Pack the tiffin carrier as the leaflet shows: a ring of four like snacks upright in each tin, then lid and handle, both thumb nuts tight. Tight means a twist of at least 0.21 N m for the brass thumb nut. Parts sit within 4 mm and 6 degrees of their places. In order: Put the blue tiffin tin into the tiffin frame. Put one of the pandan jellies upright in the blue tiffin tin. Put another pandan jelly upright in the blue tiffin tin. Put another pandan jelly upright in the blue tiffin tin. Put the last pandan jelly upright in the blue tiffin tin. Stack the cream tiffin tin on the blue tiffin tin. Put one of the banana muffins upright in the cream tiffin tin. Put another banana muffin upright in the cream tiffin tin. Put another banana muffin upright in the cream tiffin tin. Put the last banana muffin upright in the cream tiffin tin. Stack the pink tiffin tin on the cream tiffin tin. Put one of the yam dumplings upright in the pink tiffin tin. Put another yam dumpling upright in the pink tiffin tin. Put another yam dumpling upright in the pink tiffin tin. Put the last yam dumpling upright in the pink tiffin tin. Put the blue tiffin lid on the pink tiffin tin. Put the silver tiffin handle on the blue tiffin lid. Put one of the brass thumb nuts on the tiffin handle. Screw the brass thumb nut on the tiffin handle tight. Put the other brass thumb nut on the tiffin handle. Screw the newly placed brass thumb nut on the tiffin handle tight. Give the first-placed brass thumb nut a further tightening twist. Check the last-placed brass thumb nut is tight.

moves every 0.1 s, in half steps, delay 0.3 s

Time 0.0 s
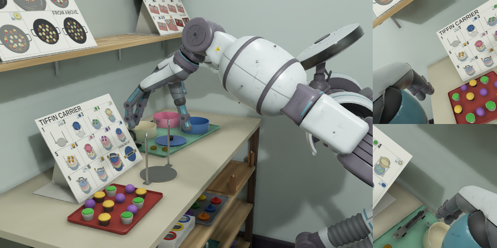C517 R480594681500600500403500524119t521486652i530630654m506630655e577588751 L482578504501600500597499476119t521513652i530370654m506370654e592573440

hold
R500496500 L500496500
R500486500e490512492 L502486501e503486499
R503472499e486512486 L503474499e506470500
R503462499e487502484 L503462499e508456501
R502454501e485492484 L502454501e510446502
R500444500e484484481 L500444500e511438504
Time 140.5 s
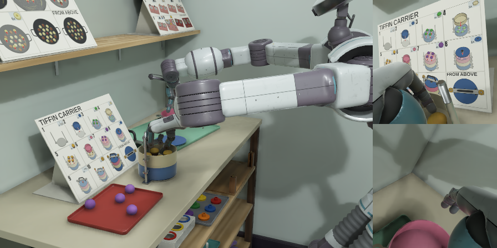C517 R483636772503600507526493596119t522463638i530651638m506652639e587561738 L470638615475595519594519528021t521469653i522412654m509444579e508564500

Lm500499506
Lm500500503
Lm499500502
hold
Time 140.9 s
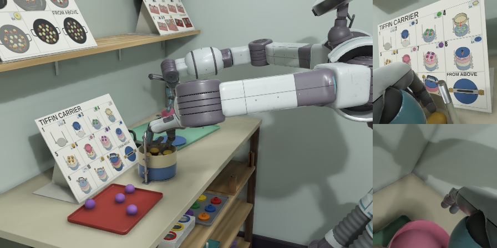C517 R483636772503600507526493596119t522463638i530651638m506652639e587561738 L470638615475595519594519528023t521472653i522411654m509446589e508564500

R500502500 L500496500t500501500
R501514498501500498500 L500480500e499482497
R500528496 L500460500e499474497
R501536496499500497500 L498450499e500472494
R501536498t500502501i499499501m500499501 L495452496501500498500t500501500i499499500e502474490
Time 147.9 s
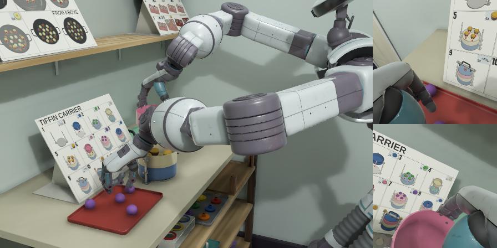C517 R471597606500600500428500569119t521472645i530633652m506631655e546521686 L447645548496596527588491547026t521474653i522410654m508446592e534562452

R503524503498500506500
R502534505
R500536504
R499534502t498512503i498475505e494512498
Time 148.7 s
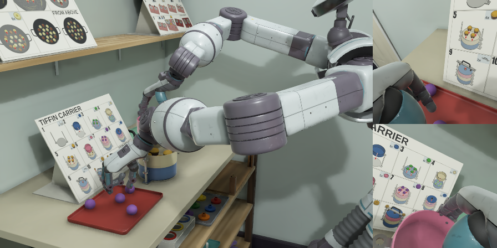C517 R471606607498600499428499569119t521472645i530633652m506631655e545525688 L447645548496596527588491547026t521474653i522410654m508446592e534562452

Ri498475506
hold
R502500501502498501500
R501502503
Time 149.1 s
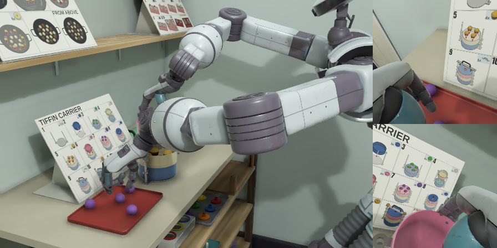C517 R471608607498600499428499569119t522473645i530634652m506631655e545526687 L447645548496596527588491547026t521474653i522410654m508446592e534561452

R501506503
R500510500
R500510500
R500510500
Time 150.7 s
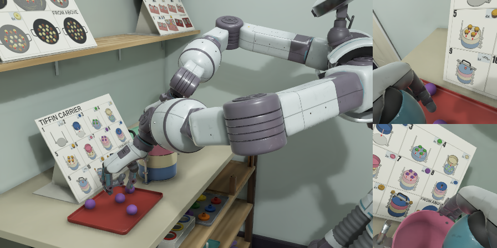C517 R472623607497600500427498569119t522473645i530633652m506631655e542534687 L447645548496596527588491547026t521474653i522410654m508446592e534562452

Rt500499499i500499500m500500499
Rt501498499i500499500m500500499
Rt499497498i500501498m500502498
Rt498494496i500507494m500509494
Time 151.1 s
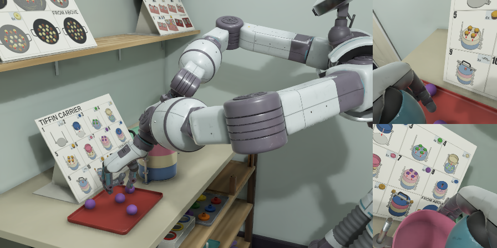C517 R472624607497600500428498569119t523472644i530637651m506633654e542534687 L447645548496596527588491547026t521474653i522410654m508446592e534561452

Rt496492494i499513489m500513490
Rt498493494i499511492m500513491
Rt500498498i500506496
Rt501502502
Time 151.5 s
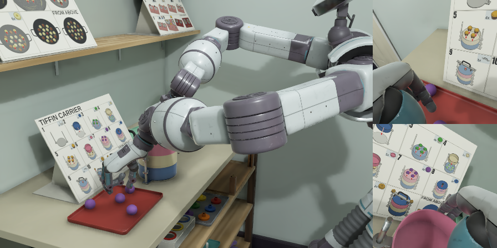C517 R472624607497600500428498569119t522466640i530640647m506638650e542535687 L447645548496596527588491547026t521474653i522410654m508446592e534561452

Rt501504503
Rt501504503
hold
Rt500502501
Rt500502501
hold
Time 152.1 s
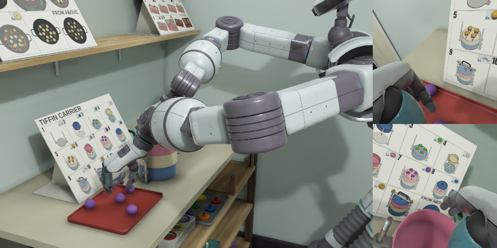C517 R472624607497600500427498569119t522465640i530648641m506648643e542535687 L447645548496596527588491547026t521474653i522410654m508446592e534561452

hold
R500478500 L498518499
R499456504t500501501i500498502m500498502 L499534497
R499446519t500505503i500495504m500494504 L501542498
R504452540t500508505i500492506m500491506e525470535 L500536500499500502500i500501500
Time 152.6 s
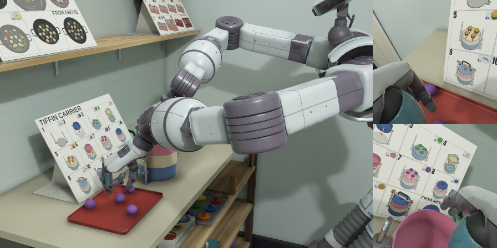C517 R472624607497600500427498569119t522467641i530648641m506648643e542535687 L447645548496596527588491547026t521474653i522410654m508446592e534561452

R507468571501496498500t500511506i500490507m500489507e539474560 L499520502t500496500i500504500
R511488596499490497500i500489507m500489507e554486583
R512508609498488499500t500505503i500488507m500489506e562500592 Li500504500
R512518609498488499500t500504502i500488505m500489503 Lt500498500i500504500
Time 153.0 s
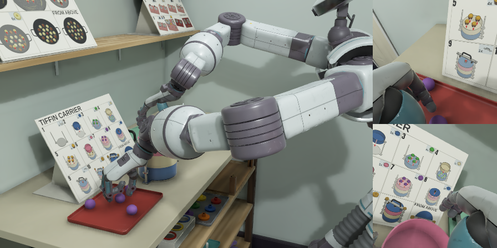C517 R472616609497600500427498569119t522470643i530645644m506645646e546530691 L447652548496596527588491547026t521474653i522410654m508446592e533565453

R513530607501488498500t500505503i500488503m500489501 Lt500498501
R510530604501488498500t500507503i500490501m500489500e565518578 Li500504500
R512534605500488500500t500508504i500492500m500489500e569516573 Lt500497500i500504500e497494501
R512534605500488500500t500510503i500492500m500489500e571522572 Lt500495500i500504500
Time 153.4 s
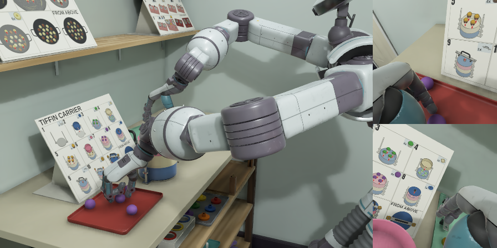C517 R475615632498600500422499563119t521480649i530630653m506629654e558529708 L447653548495596527588492547020t521470653i522414655m508446592e533565453

R512534605500488500500t500509501i500491500m500489500e570524565 Lt500498500i500501500
R512540603499488497500t500509500i500490500m500489500e568522558 Lt501495499i501504499m500500499
R512546603499488497500t500508500i500489500m500489500e568524553 Lt501492498i501508498m501500496
R507540599500488500500t500509500i500489500m500489500e565526548 L498498499t501491498i501509498
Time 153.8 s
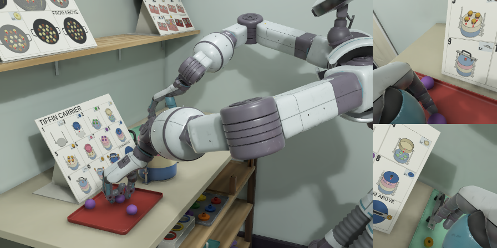C517 R477621654498600500417499555107t521489653i530617654m506615654e572533724 L446653548495596527588492547016t521468653i523417655m508446592e533564453

R513554597500488500500t500510500i500489500m500489500e559534542 Lt501491498i501510498m500500496
R510554593500488500500t500511500i500489500m500495500e555528536 Lm500500496
R508550582500490500500t500511500i500495500m500495500e545526528 Lm500500496
R508548565500492500500t500512500i500496500e532522518 Lm500500496
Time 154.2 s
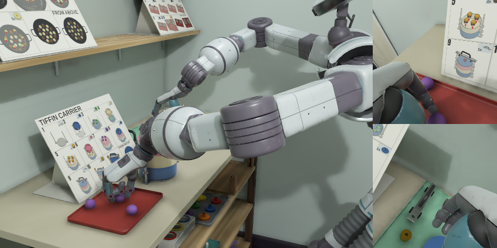C517 R479630676500600500412500548082t521500653i530604655m506602654e586538735 L447653548495596527588492547014t521466653i523418655m509446589e533564453

R505540538t500512500
R501526515499498502500t500502500i500497500 Lm500500496
R502520501t500503500i500495500m500498500
Rt500501500i500500501m500500501 Lm500500497
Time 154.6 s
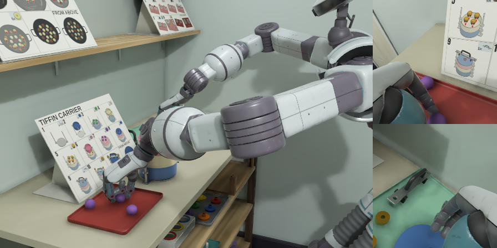C517 R481640691501600500409501541063t521512653i530595655m506595654e595544741 L447653548495596527588492547014t522466653i523418655m509446585e533564453

R500498500t500501500i500501500m500500501 Lm500499498
Rt500503500m500501500
L500496500
Ri500501500 L500478500
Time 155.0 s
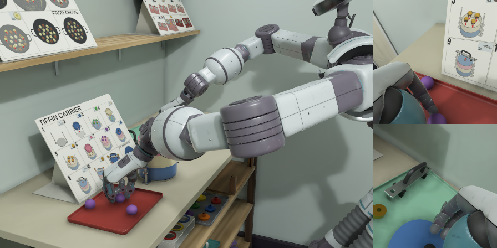C517 R481645695500600499408500540052t521520653i530591655m506592654e596546742 L446653548495596527588492547014t522466653i523418655m509446581e533564453

L500454500
L500424504
L503404510
L504392517e502460494
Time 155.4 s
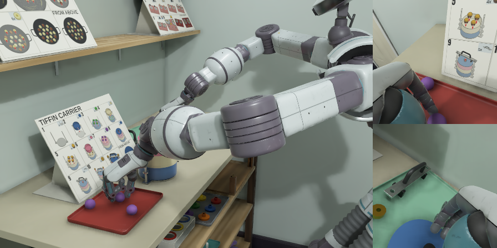C517 R481645695500600500408500540051t521522653i530593655m506593655e596546742 L447652548495596527588492547015t522466653i523418655m509445579e533563453

L506392524e494456504
L508396535e489458511
L513402550e481464521
L518412567e468468539
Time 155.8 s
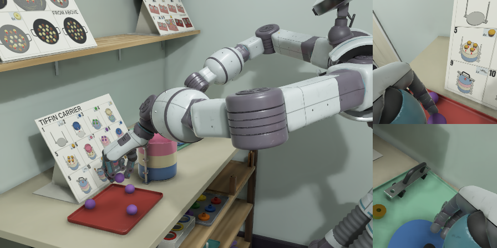C517 R481645695500600500408500540051t522522653i530593655m506593655e596546742 L447633550494596527588492547015t522466653i523418655m509445579e534557451

L523432581499502497500e463470548
L524446595e455472562
L528462602e452474570
L533486604e449488577
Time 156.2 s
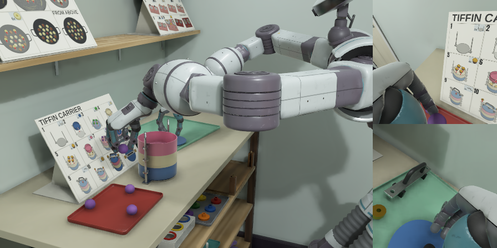C517 R481645695500600500408500540051t521522653i530593655m506593655e596546742 L450613559494596527588492548015t522466653i523418655m509445579e531550455

L532484608e451484584
L537500606
L540512603
L542530597499500497500e460508588
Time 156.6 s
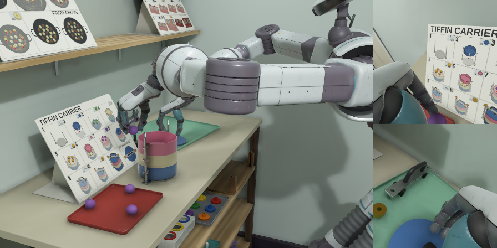C517 R482645695500600500408501540051t521522653i530593655m506593655e596546742 L455605577495596527588491547015t522466653i523418655m509445579e521545469

L540538592e465510587
L534540579e472516573
L527540559e480520552
R500500500 L516534532e489516530
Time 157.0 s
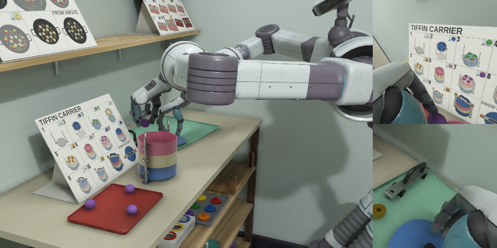C517 R481645695500600500408500540051t521522653i530593655m506593655e596546742 L464607601496596526588491547015t522466653i523418655m509445579e512545487

L507528511
L502516501
hold
hold
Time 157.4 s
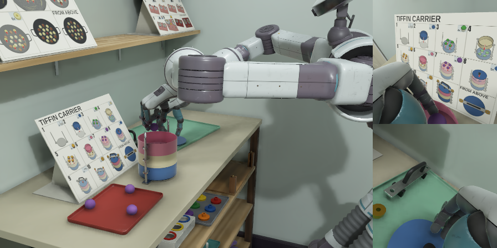C517 R481645695500600499408500540051t521522653i530593655m506593655e596546742 L469614614496597526588491547015t522466653i523418655m509445579e508548499

hold
L497516501
L497534501502500501500
L499544502
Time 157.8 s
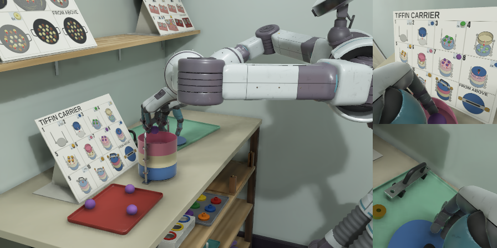C517 R481645695500600500408500540051t521522653i530593655m506593655e596546742 L470617614496596526588491547015t522466653i523418655m509445579e508549499

L499540502501500503500e499516504
L499534502
L500526500t500493499i501507499m500500499
L500516500t500498500i500502500m500500499
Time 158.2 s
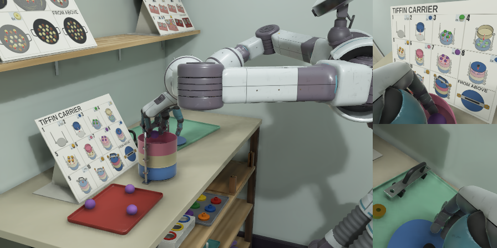C517 R481645695500600500408500540051t521522653i530593655m506593655e596546742 L470622615496596527588491547015t522466653i523418655m509445579e507553499

Lt500501500i500499500m500500501
Lm500500501
Lt500501500
Li500499500
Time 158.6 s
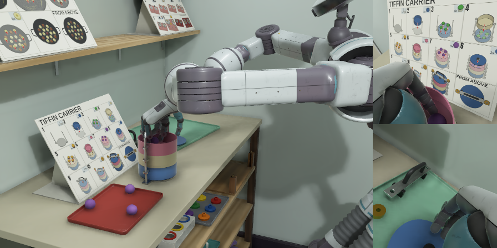C517 R481645695500600500408500540051t521522653i530593655m506593655e596546742 L469628615495596527588492547015t521467653i523418655m509445579e507555500

Lt500503500i499497500
Lt500504500i499495500
Li500497500
Lm500501506
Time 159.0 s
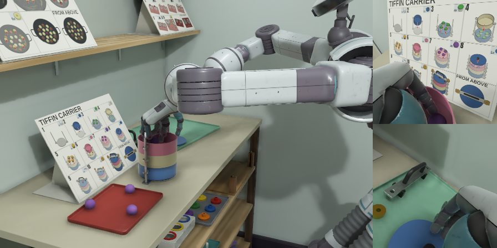C517 R481645695500600500408500540051t521522653i530593655m506593655e596546742 L469628615495596527588492547018t521469653i523416655m509445580e507555500

Lm500500507
Lm500500507
Lm500500507
Lm500500503
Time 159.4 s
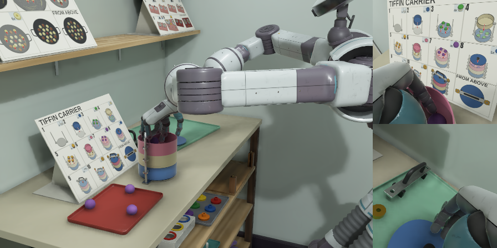C517 R481645695500600500408500540051t521522653i530593655m506593655e596546742 L469628615495596527588492547023t521472653i522412655m509445581e507555500

Lm500500503
Lm500500502
hold
L500496500m500500502
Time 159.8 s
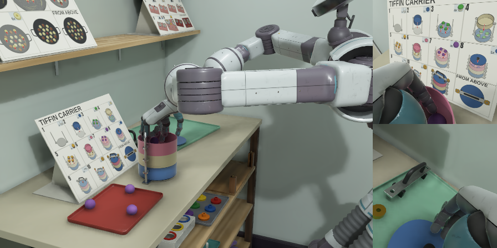C517 R481645695500600500408500540051t521522653i530593655m506593655e596546742 L469628615495596527588492547023t521472653i523412655m509445590e507555500

L500480500
L500462500
L501454498e502472501
L500454496i499499500
L494454483t500502500i499497500
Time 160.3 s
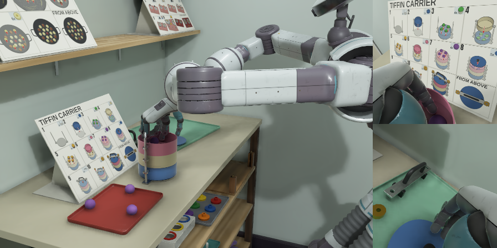C517 R481645695500600500408500540051t521522653i530593655m506593655e596546742 L469626615495596527588491547023t521472653i523412655m509446592e507555500

L489458466
L481448444500508500500
L477446425500518500500e534470415
L472454410501528498500e547476394
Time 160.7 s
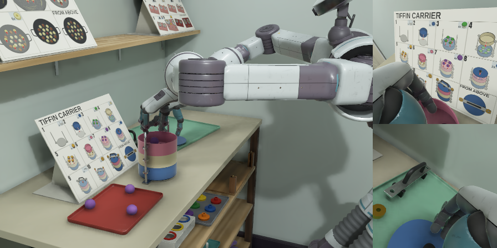C517 R481645695500600499408500540051t521522653i530593655m506593655e596546742 L469617613495596527588492547024t521473653i522412655m509446593e508550498

L466466404501534498500e554488390
L464484399500536500500e561504390
L462494402502536501500e561512401
L463518405500536500500e560520409
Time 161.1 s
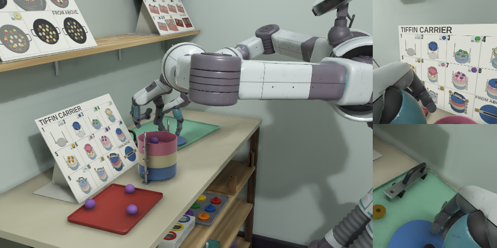C517 R481645695500600499408500540051t521522653i530593655m506593655e596546742 L464606597499596527594491534026t521474653i522410655m509445593e514545481

L467542413500536500500e554526424
L470562431502536501500
L479588449503536499500
L486602465501534498500
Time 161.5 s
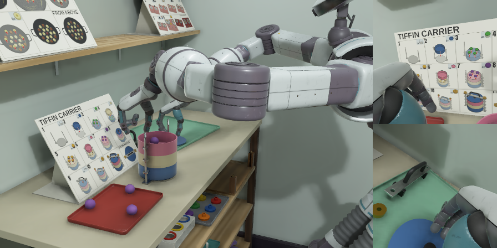C517 R482645695500600500408500540051t521522653i530593655m506593655e596546742 L457606579506596526599491511026t521474653i522410655m509445593e527547461

L488606476500534500500e508534490
L493604489502534501500e500532500
L496598494502530501500e495534507
L499578497502520501500e495528507
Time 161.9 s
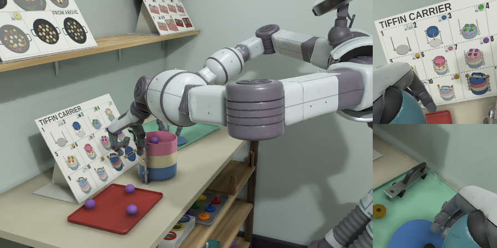C517 R481645695500600500408500540051t521522653i530593655m506593655e596546742 L453625567514596523598490482026t521474653i522410655m509445593e533554452

L501554498
L502530501500502500500
hold
hold
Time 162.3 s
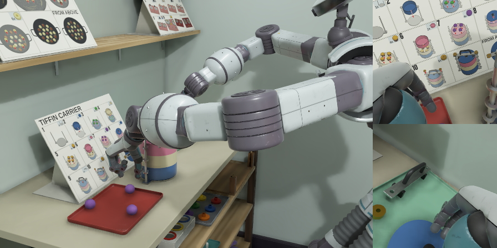C517 R481645695500600500408500540051t521522653i530593655m506593655e596546742 L452643565518596521593491464026t521474653i522410655m509445593e533560453

hold
L498518499
L498536499
L498544499
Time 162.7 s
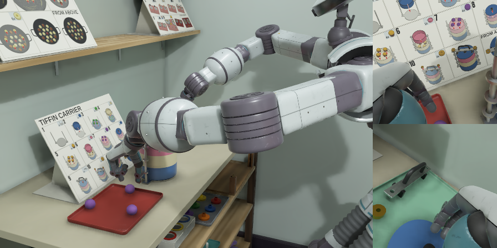C517 R481645695500600500408500540051t521522653i530593655m506593655e596546742 L452645565518596521593491464026t521474653i522410655m509445593e532562453

L498536499
L498520499
hold
L502500501
